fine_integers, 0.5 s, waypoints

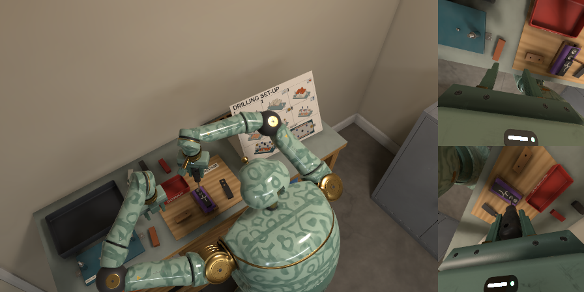R 436 113 197, -1 1 -100, 67 75 0, 33. L 402 314 163, 1 1 -100, -1 -100 -1, 50. Base. Camera -223 366 1269, 53 -29 -79, -55 -83 -6
43596,11258,19677,-11152,-29244,-116,3308,40157,31441,16325,-31360,110,-140,5044,0,0,0

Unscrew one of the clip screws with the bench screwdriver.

43658,11148,19432,6537,-30661,-216,0,40200,31470,16309,-31363,110,-136,5044,0,-1,1
